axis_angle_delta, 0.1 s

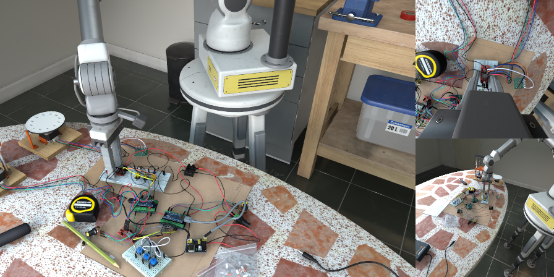R 382 307 29, 0 0 -100, -47 -88 0, 26. Camera 313 984 625, -18 -77 -62, -97 22 1

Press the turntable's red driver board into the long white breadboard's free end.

position: 0.0 0.0 0.8; rotation: -0.97 0.26 -0.04 0.3
